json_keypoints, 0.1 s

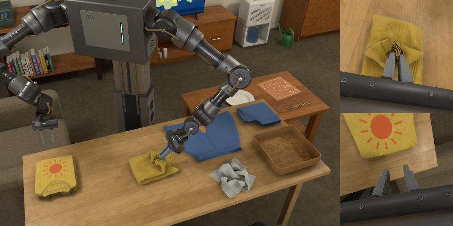R 401 -238 902, 20 4 -98, 52 -85 7, 30. L 296 295 845, 41 -57 -71, -81 -58 0, 8. Base. Camera 1351 639 2037, -74 -21 -64, -28 96 0
{"right": {"points": [376.7, -242.7, 1019.6, 388.1, -216.7, 900.4, 414.0, -259.5, 904.1]}, "left": {"points": [246.8, 363.8, 930.8, 284.8, 287.2, 845.4, 307.8, 303.8, 845.5]}, "base": [0.0, 0.0, 0.000]}

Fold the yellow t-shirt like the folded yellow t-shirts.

{"right": {"points": [376.7, -242.8, 1019.6, 388.1, -216.8, 900.4, 414.0, -259.6, 904.1]}, "left": {"points": [244.2, 367.3, 929.0, 283.0, 291.3, 843.6, 304.3, 306.6, 843.7]}}
